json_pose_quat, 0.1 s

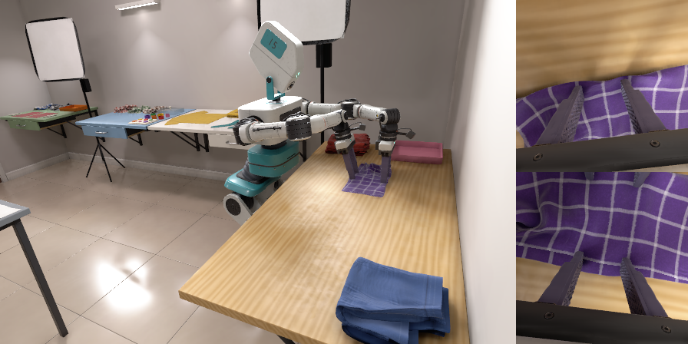R 452 -5 797, 28 3 -96, 9 -100 -1, 56. L 581 6 798, 0 0 -100, 9 -100 0, 56. Base. Camera 862 -1292 1369, -54 75 -38, 83 56 -8
{"right": {"position": [0.452, -0.005, 0.797], "rotation": [0.009, -0.989, -0.042, -0.141], "gripper": 0.056}, "left": {"position": [0.581, 0.006, 0.798], "rotation": [0.001, 0.999, 0.043, -0.002], "gripper": 0.056}, "base": [0.000, 0.000, 0.000]}

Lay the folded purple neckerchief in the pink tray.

{"right": {"position": [0.453, -0.005, 0.794]}, "left": {"position": [0.581, 0.007, 0.795]}}
